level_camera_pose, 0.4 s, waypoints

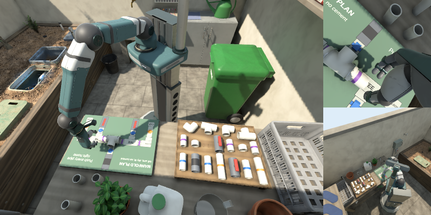R -398 763 378, 7 80 60, -10 60 -79, 40, tips 15 19 124, 24 75 125, 6 75 126. Base. Camera 1732, -2 79 61, 100 2 0
R400691344507580560490560421040t500500500i500500500m500500500 B500500500

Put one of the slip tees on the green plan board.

R402689345507580560491560421046t501497500i500503500m500503500
